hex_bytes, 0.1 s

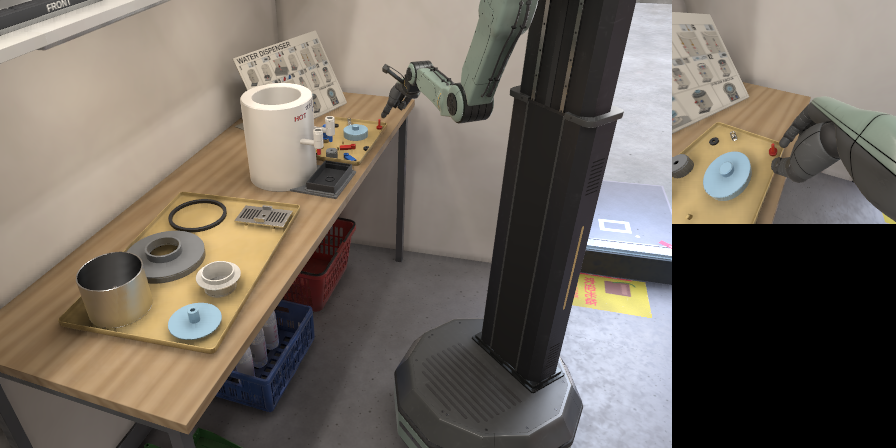R 146 791 1901, -49 85 17, 32 -1 95, 10, tips 19 36 149, 21 77 150, 8 53 89, -13 49 79. Base. Camera 1683, -2 55 83, 100 4 0

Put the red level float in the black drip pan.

7E387C82F7DB82A854E87800800800800800800800800800800800800800800800
